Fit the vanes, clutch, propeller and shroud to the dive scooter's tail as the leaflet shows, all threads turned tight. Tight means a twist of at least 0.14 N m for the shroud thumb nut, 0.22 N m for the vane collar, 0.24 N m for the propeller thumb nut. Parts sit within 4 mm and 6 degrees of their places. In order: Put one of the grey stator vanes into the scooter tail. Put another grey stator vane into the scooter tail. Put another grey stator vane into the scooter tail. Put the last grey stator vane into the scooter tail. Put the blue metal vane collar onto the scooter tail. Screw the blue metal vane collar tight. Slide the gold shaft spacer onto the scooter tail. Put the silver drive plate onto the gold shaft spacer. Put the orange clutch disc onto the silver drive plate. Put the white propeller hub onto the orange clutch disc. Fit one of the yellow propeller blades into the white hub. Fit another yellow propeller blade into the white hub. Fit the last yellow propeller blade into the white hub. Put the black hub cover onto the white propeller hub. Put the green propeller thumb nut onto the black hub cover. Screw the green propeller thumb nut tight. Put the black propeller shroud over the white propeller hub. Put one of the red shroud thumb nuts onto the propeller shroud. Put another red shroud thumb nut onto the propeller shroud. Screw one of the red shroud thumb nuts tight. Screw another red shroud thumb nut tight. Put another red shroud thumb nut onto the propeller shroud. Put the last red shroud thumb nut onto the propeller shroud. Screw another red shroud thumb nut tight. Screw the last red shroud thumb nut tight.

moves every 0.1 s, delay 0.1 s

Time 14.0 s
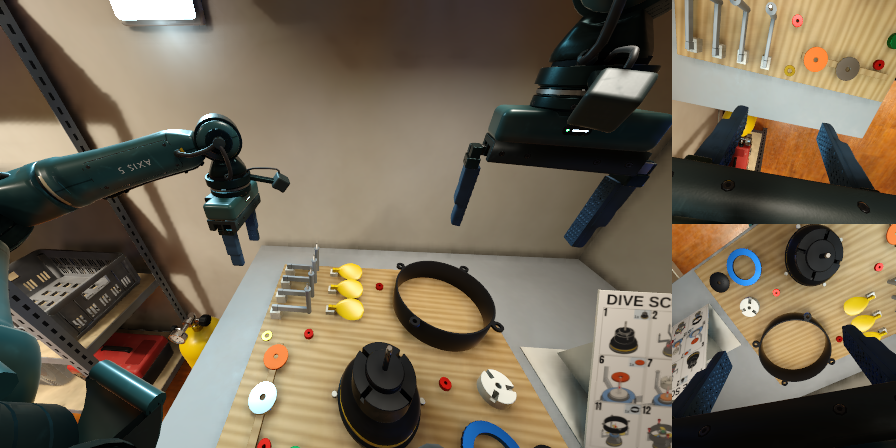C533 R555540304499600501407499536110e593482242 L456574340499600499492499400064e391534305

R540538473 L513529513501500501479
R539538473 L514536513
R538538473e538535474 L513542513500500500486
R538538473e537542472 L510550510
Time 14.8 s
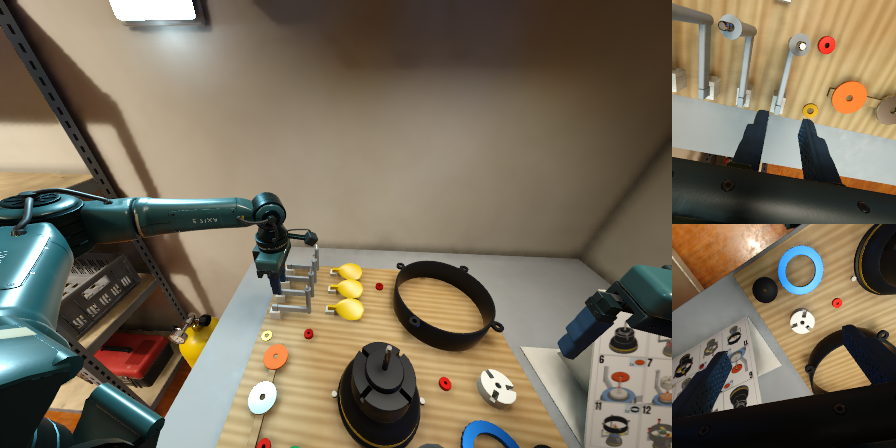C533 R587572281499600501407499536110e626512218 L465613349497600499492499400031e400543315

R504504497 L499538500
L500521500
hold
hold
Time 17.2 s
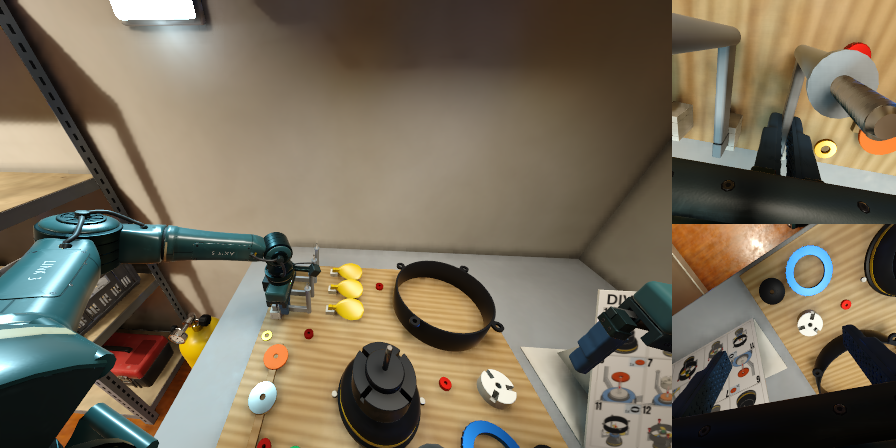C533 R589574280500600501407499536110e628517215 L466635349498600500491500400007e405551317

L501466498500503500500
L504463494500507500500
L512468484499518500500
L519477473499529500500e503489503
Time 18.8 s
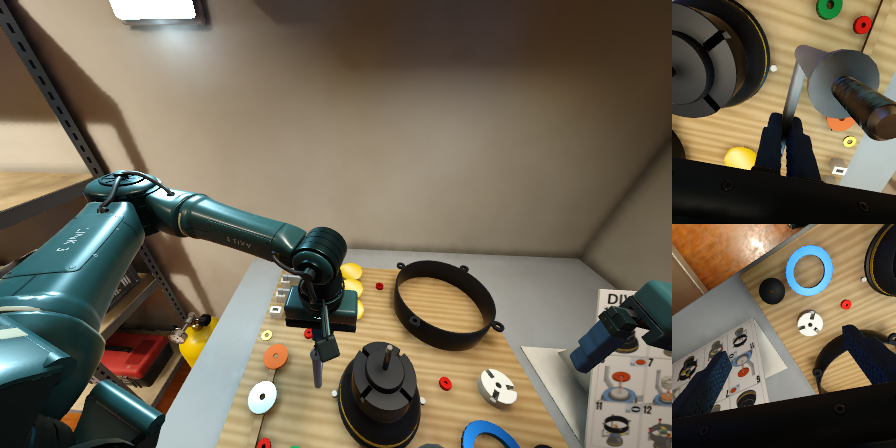C533 R589574280500600500407500536110e628517215 L495604306499600500402499517007e425539327

L523490467499535500500
L522491469499533500500
L516499477499526500500
L510507486500516499500
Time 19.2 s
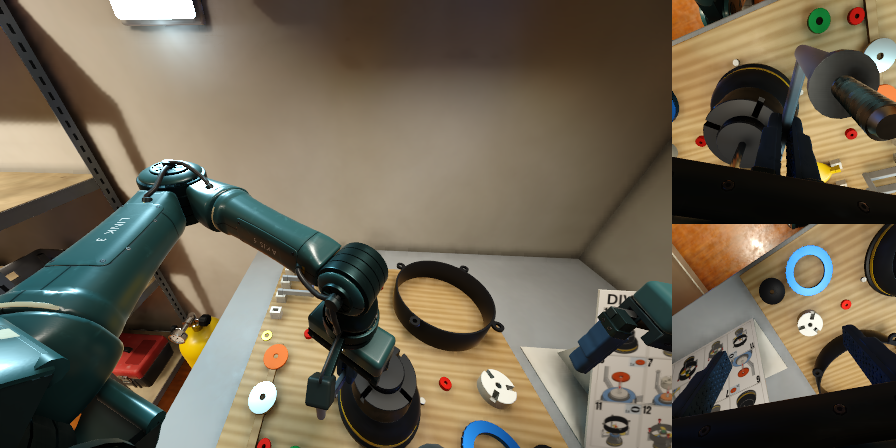C533 R589574280500600500407500536110e628517215 L505600292499600501424499566007e442536330

L505507493500507499500
hold
hold
hold
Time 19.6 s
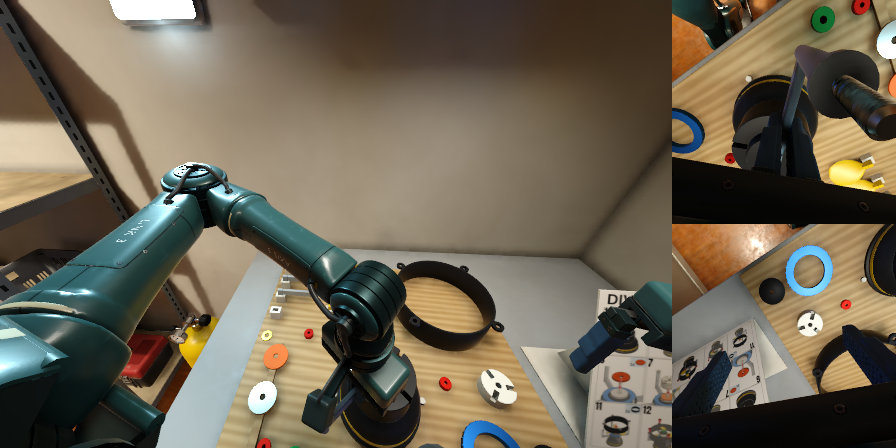C533 R589574280500600500407499536110e628517215 L508602288500600500435500576007e447538331

L499506500
L499512499
L499511499
L500507500500501500500
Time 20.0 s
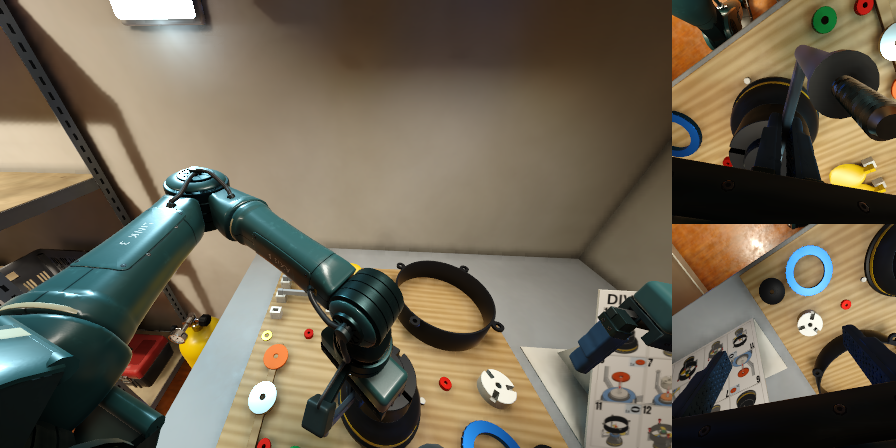C533 R589574280500600500407499536110e628517215 L508605288500600500435500576007e447539331

L500505500
L500504500
L500503500
hold
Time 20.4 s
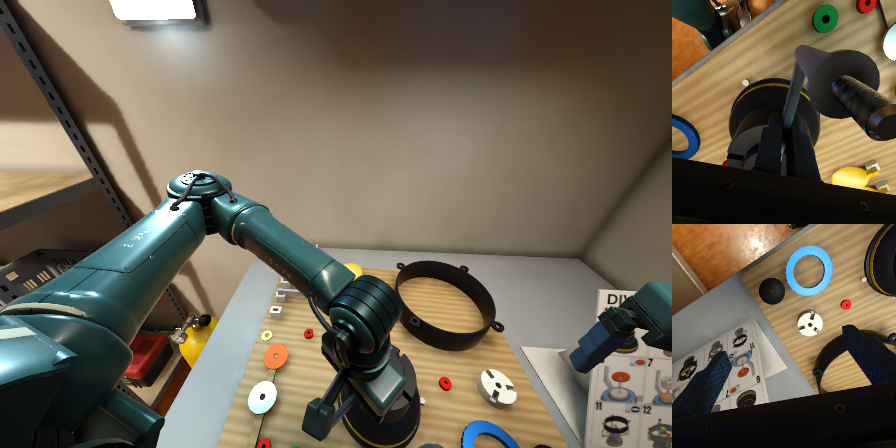C533 R589574280500600501407499536110e628517215 L508607288500600500436500577007e447541331

hold
hold
L501507501
L502514501
L502518501
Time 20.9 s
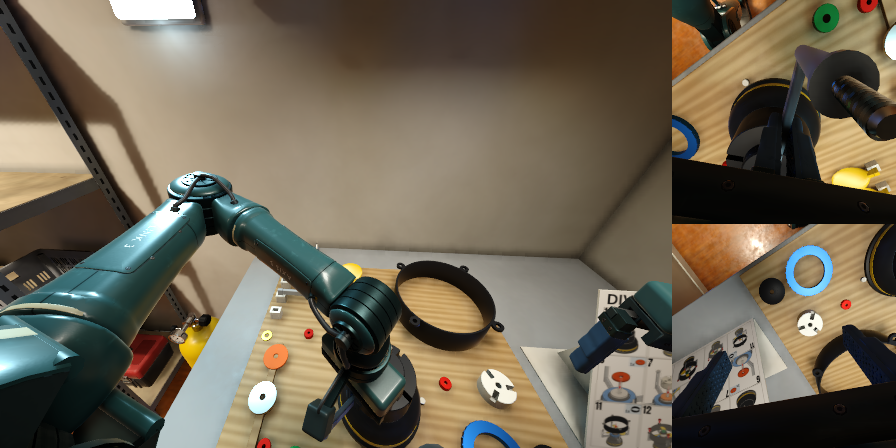C533 R589574280500600501407499536110e628517215 L508608288500600500436500577007e447542331

L501519500
L501517500
L501514500
L501508500
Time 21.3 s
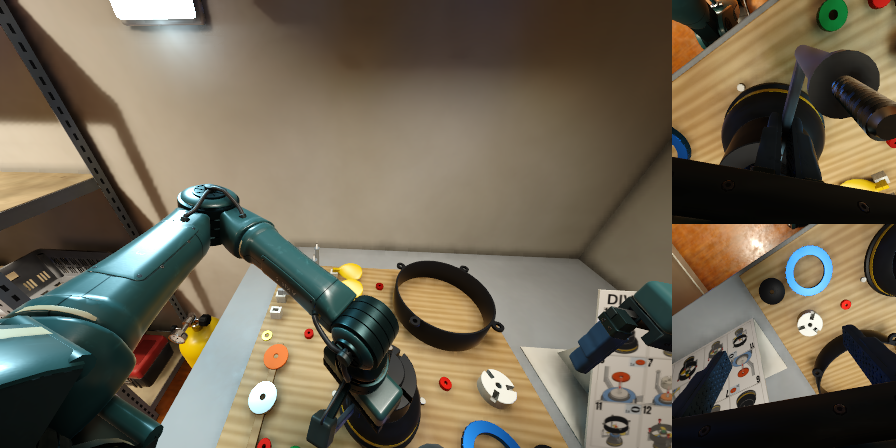C533 R589574280500600501407499536110e628517215 L508616288500600500436500577007e448547331

L501503500500500500513
hold
L500500500
hold
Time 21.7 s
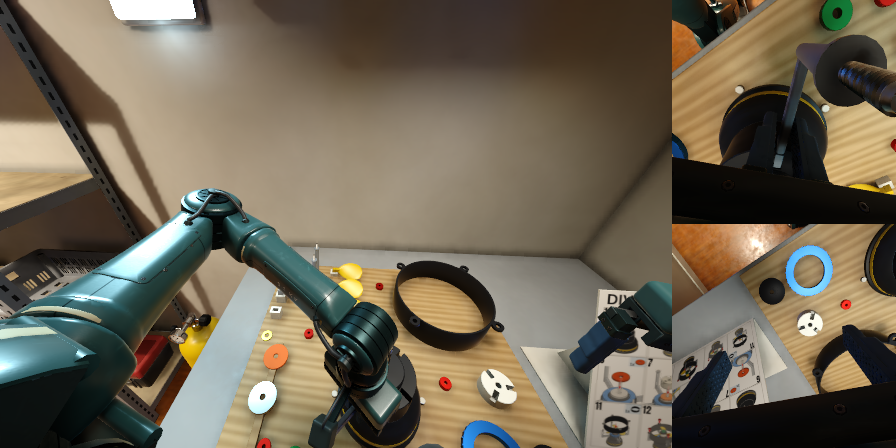C533 R589574280500600501407499536110e628517215 L508619288500600500436500577019e449548331

hold
hold
L500487501
L499475503500497500500
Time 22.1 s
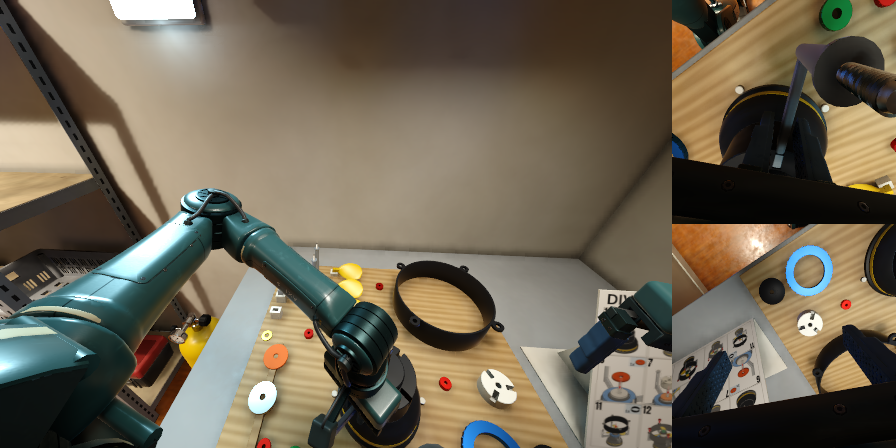C533 R589574280500600501407499536110e628517215 L508618288500600500436500577020e448548331

L492475514500487500500
L484482527500476500503e467486497
L479494536500468500500e459491495
L477505540500464501500
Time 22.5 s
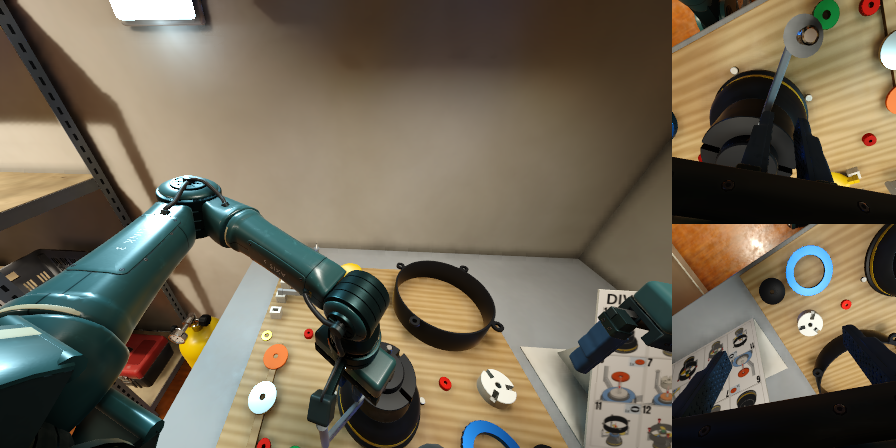C533 R589574280500600501407499536110e628517215 L505609294500600500422500563023e440542331

L477509541500462501500
L477509542500462500500
L476510542501462500500
L476510542501462501503
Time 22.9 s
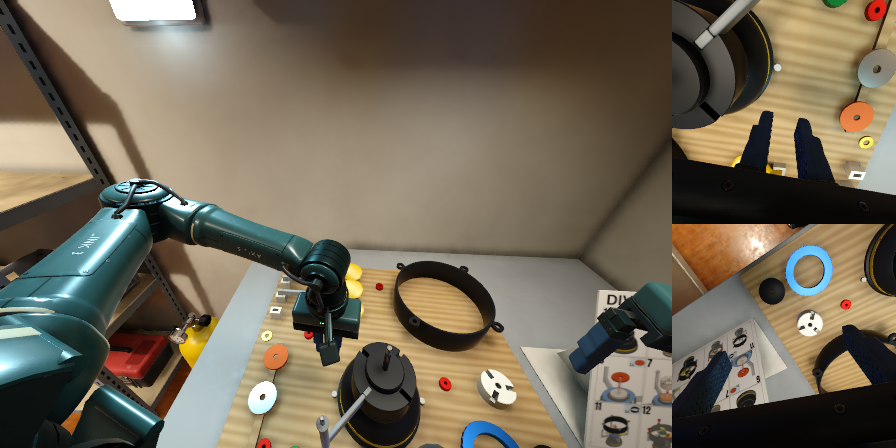C533 R589574280500600501407499536110e628517215 L495612312500600500401500511023e422543327

L477509542500462501500
L477509542500463500500
L476509541501463500500
L476509541501462501500e489501494
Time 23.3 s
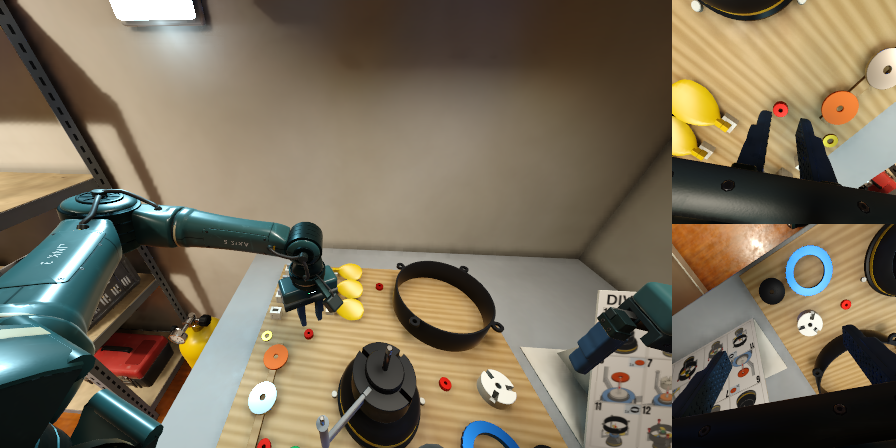C533 R589574280500600501407499536110e628517215 L485616331499600499411499454026e412546322

L477509542501462501500e495500497
L477509542501463501504
L476510541501463500500
L477510540502464500500
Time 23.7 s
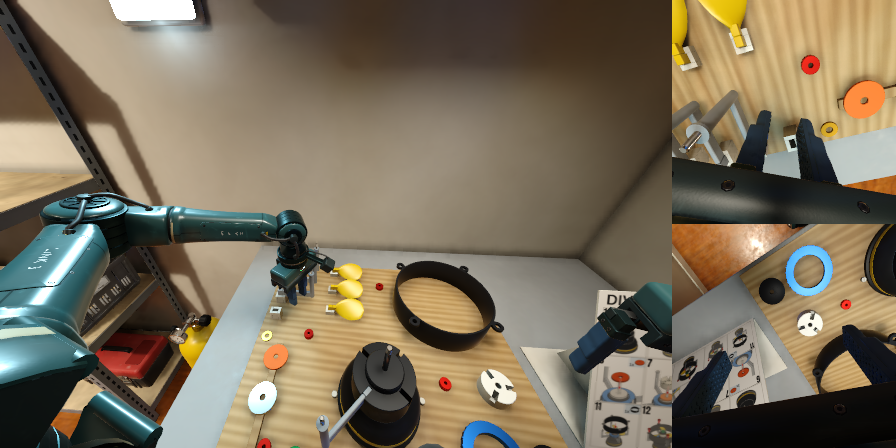C533 R589574280500600501407499536110e628517215 L474620350498600499451499413030e409547320

L483513530502473501500
L491515517501485501500
L496511507500494500500
hold
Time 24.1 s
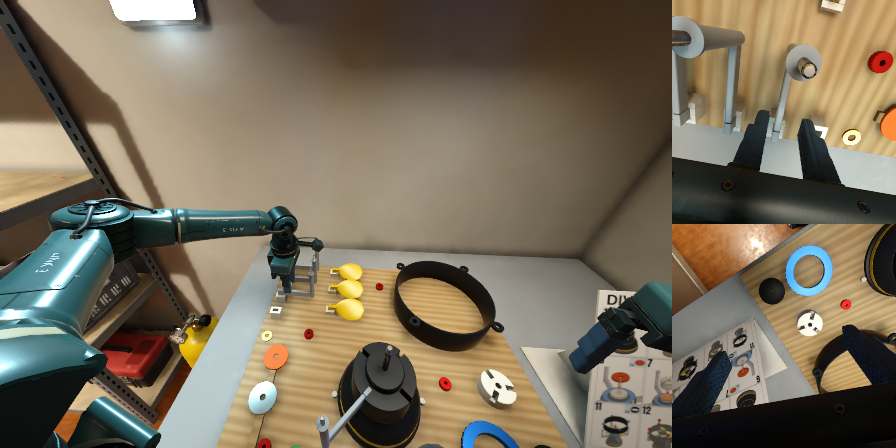C533 R589574280500600501407499536110e628517215 L467626363497600500491500400030e410549321

R500500500 L501500500501500500500
hold
hold
L500508500500500500490
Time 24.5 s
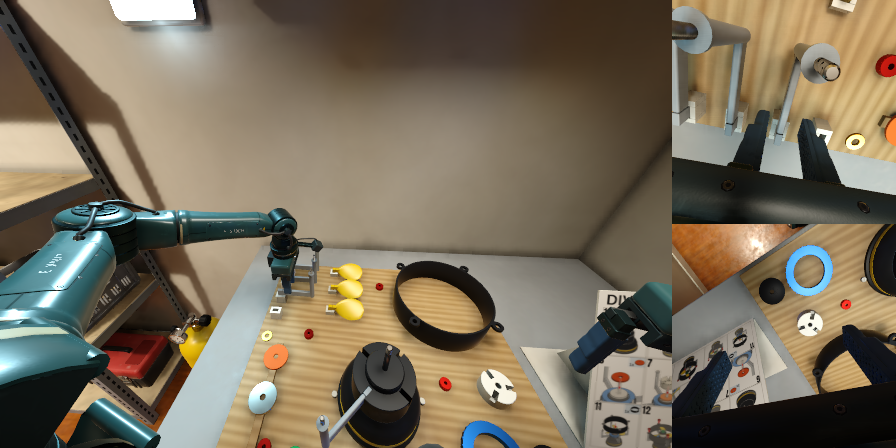C533 R589574280500600501407499536110e628517215 L467627363498600500492500400030e410550321

L500517500
L500520500
L500517500500501500500
L500511500
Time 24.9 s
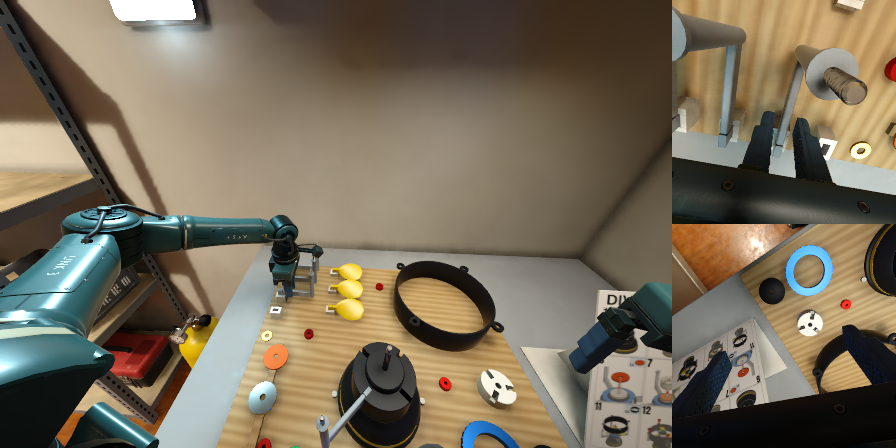C533 R589574280500600500407499536110e628517215 L467633363498600500492500400020e411552321

hold
hold
L500500500500500500480
hold
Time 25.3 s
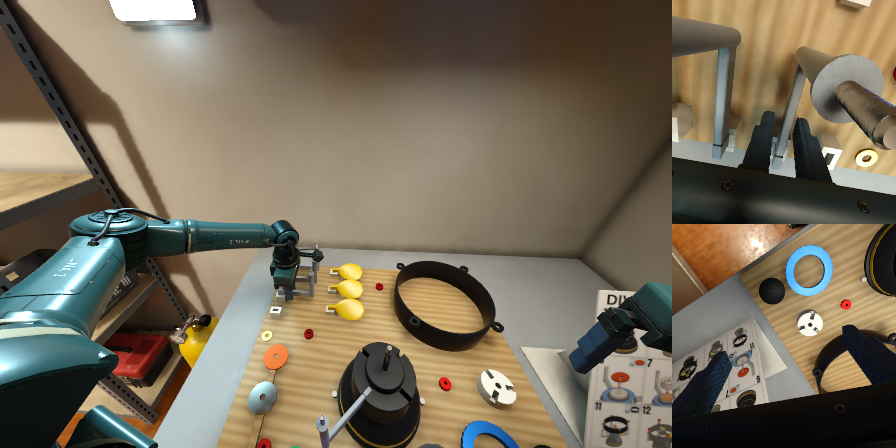C533 R589574280500600501407499536110e628517215 L467635363498600500492500400020e412553321

hold
hold
hold
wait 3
L500487500
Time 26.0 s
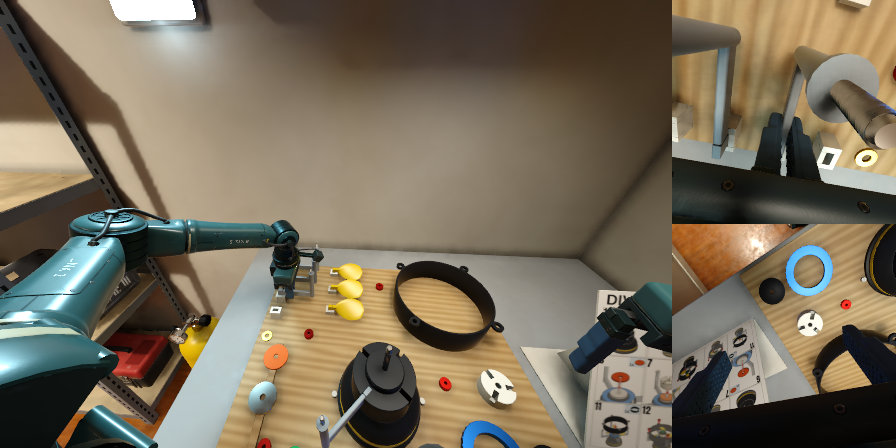C533 R589574280500600501407499536110e628517215 L467635363498600500492500400007e412553321

L500474500
L501464499e493482498
L503459496500501500500
L512458487500504500500
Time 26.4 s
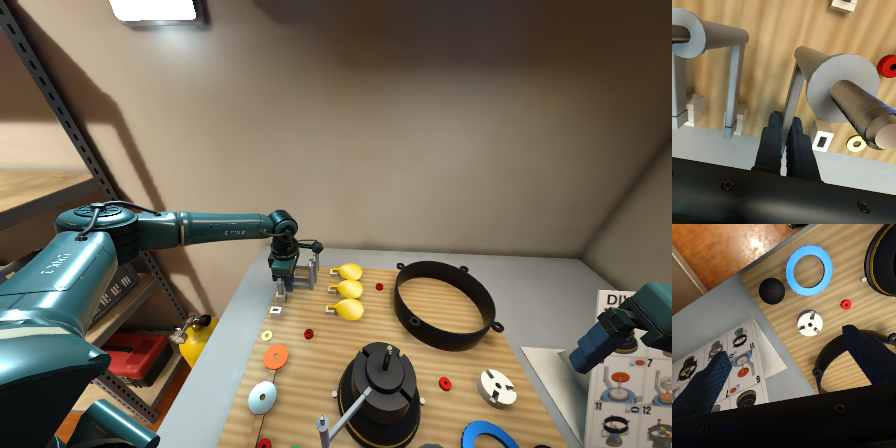C533 R589574280500600500407499536110e628517215 L467625363498600501492500400007e410549321

L521461476499507500500
L529468467499510500500
L536474460499512500500
L538477458499512500500
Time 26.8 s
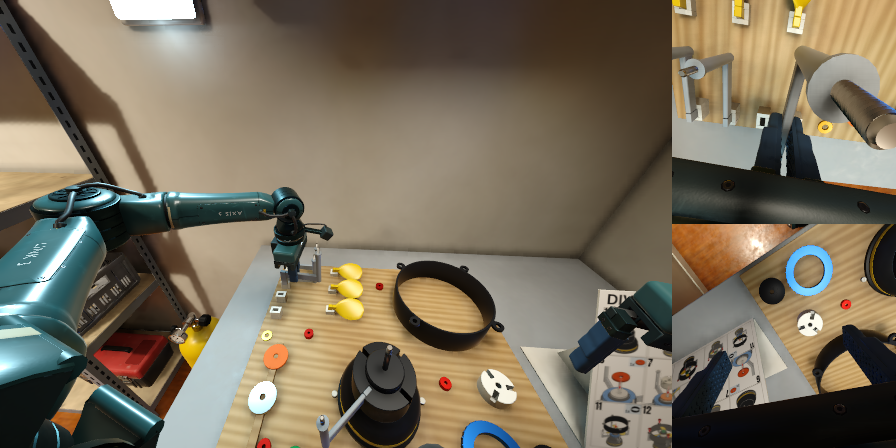C533 R590574280500600500407499536110e628517215 L475609353498600501481500402007e410543321

L538478457499512499500
L538478458500512499500e523488510
L538477457500513500500e531486512
L538477457499513500500e534486511
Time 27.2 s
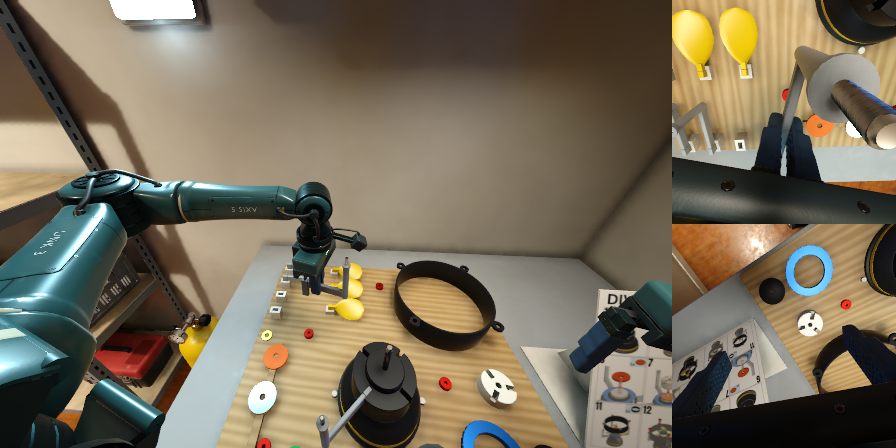C533 R590574280500600500407500536110e628517215 L492598334499600501464500407007e418538325

L538478457499512499500
L538478457499512499500
L539476458499513499500
L538478458499513500500
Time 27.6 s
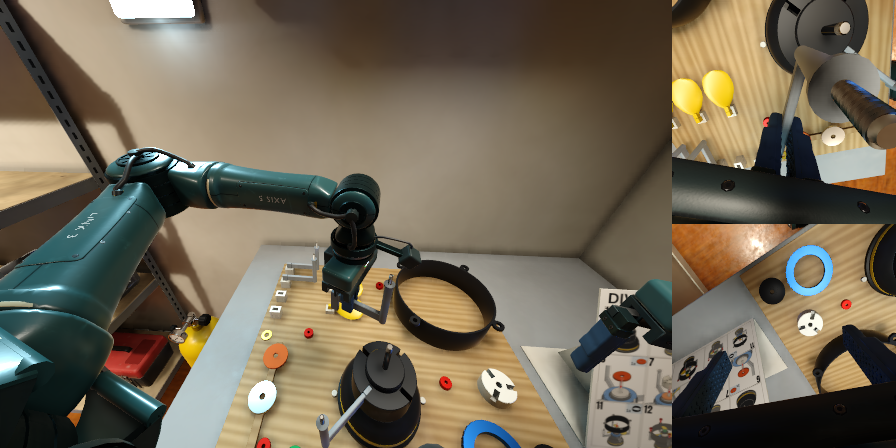C533 R590573280500600500407500536110e628516215 L509588315499600501446500416007e435532329

L538480457500512500500
L538490457500512499500
L537503458499512499500
L529526468499510499500
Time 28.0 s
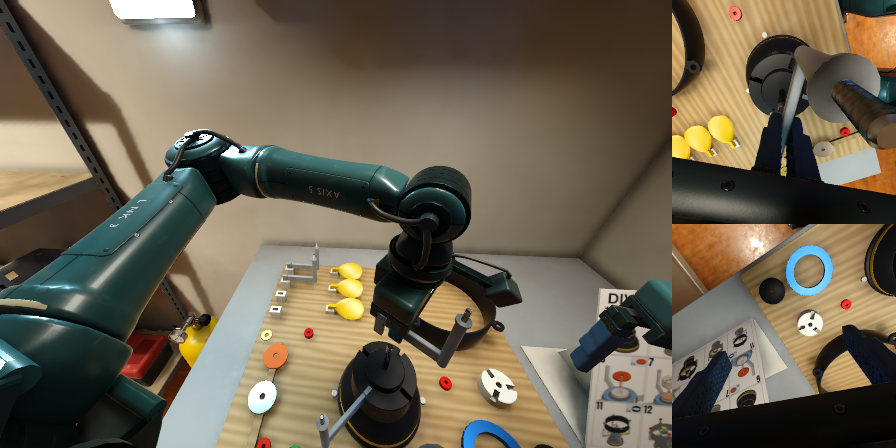C533 R589574280500600500407500536110e628516215 L525580296499600501431500427007e458526329

L518545480500506499500
L508547491500503499500e514522500
L502538498e505517501
L500522500
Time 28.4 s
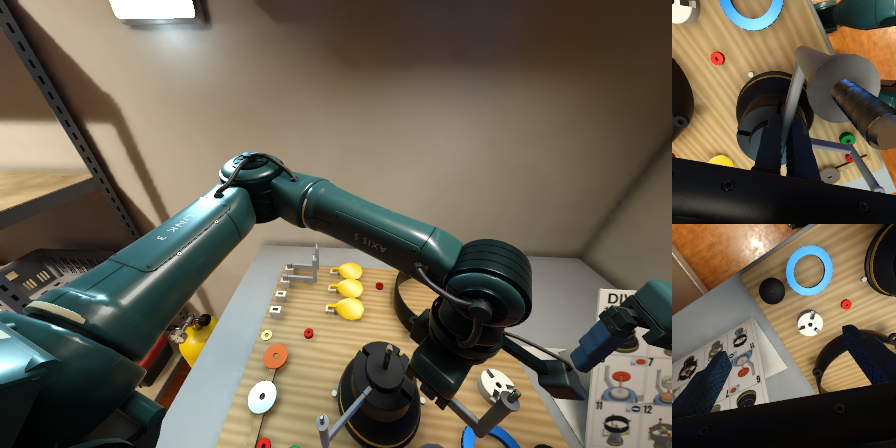C533 R589574280500600500407499536110e628517215 L534596286499600501424500435007e472534327

hold
L499500501
hold
hold
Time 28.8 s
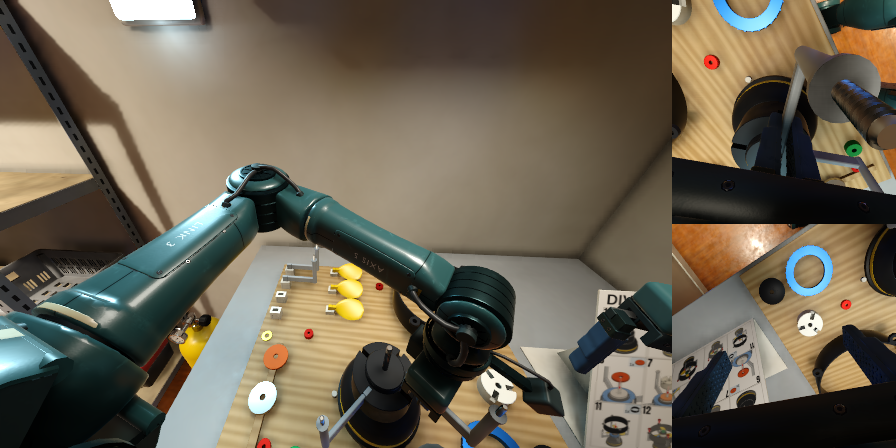C533 R589574280500600500407499536110e628517215 L534602286500600501424500435007e472537327

hold
L501507500
L501513500
L500511500
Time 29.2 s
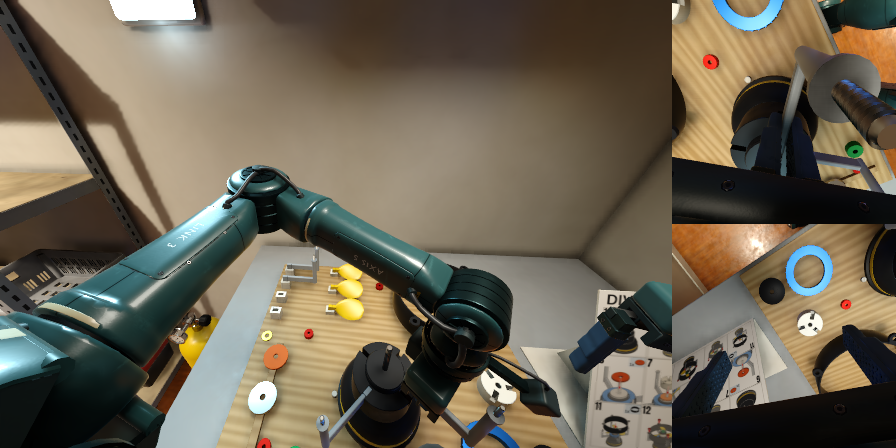C533 R589574280500600501407499536110e628517215 L534604286500600501424500435007e472537327

L500506500
L500505499
L500505500
hold
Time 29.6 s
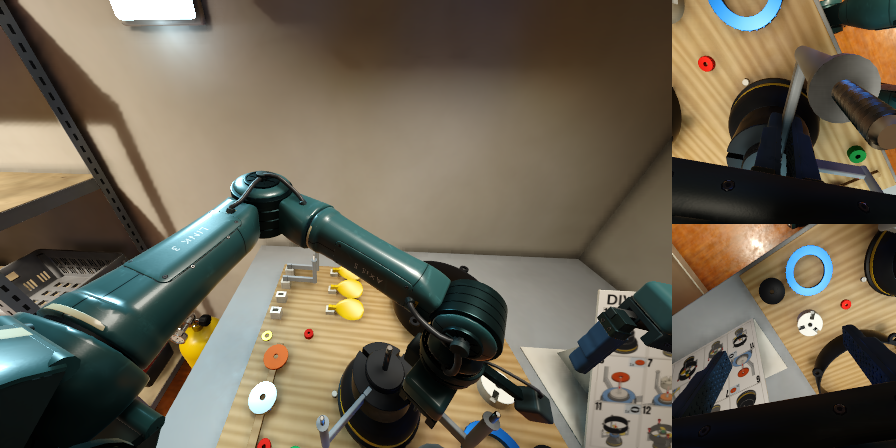C533 R589574280500600501407499536110e628517215 L534607286500600501424500435007e473540327

hold
hold
L499507500
L499515501
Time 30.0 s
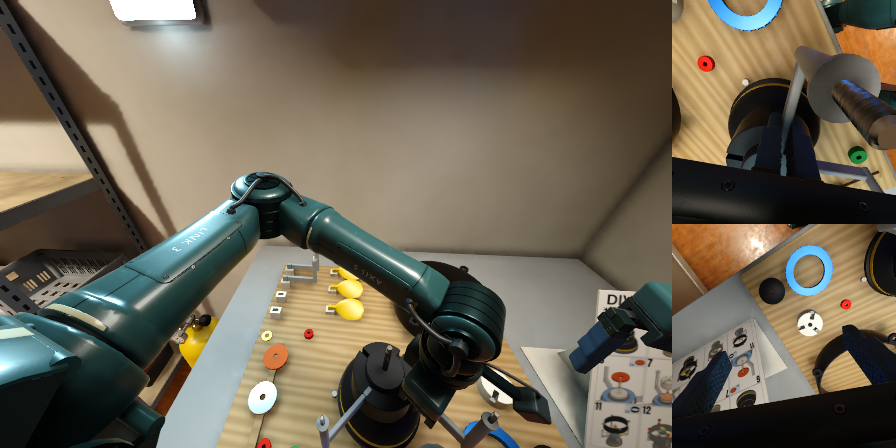C533 R589574280500600501407499536110e628517215 L534608286500600501424500435007e473540327

L499519501
L499520501
L499518501
L499514501
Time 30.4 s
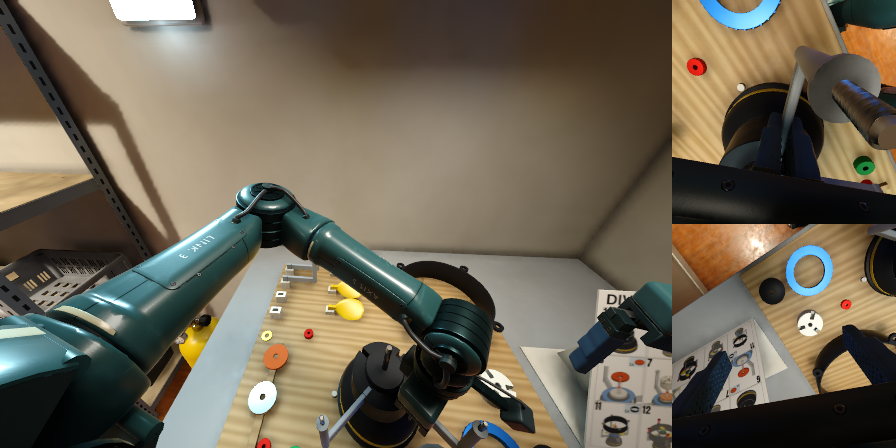C533 R589574280500600501407499536110e628517215 L534616286500600500424500435007e473544327

L499508501
L499503501500500500513
hold
L500500500
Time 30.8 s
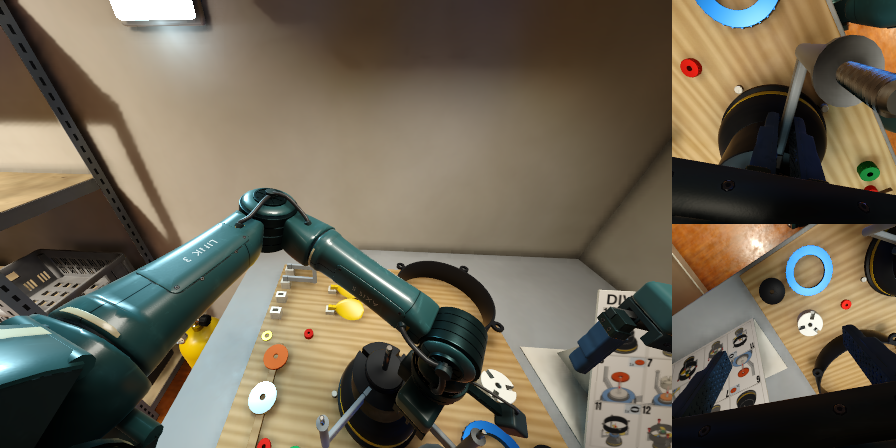C533 R589574280500600501407499536110e628517215 L534619286500600500424500435016e473546327

hold
hold
hold
L500487500
L500473500
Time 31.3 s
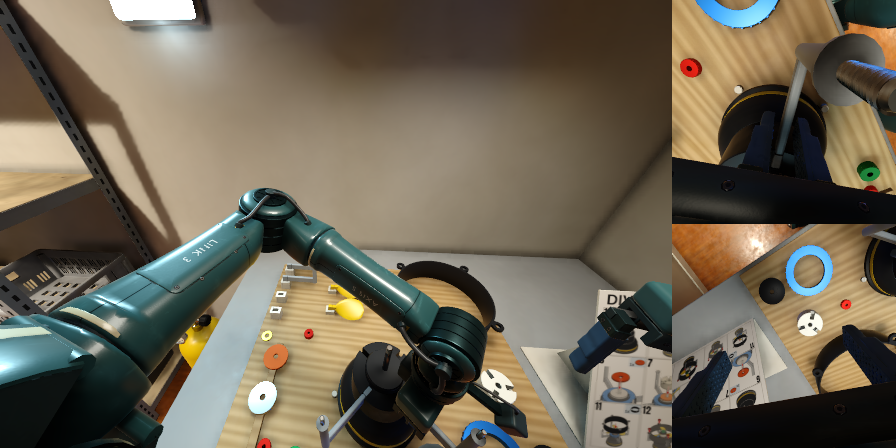C533 R589574280500600500407499536110e628517215 L534618286500600500424500436020e473546327

L499464502
L497459504500499501500
L493456509500497501500
L489457515500496500500
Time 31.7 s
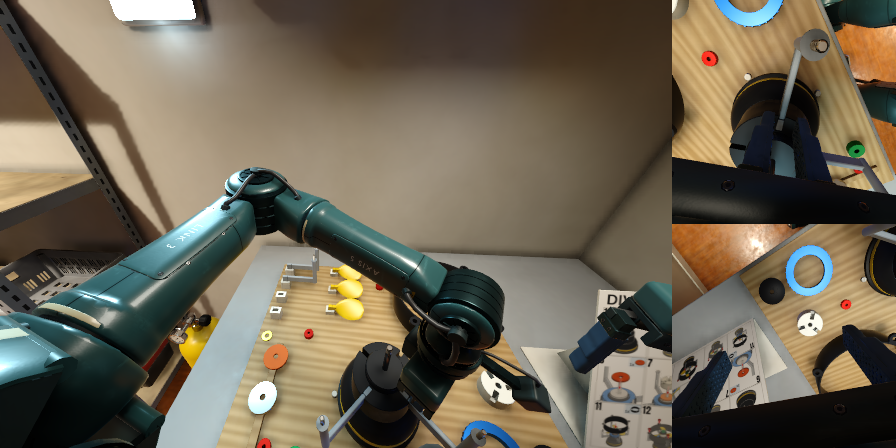C533 R589574280500600501407499536110e628517215 L533602288499600501424500435020e471538327

L481466526500494500500
L474477535500491501503
L469493542500489501500
L467507545500489500504e453503502
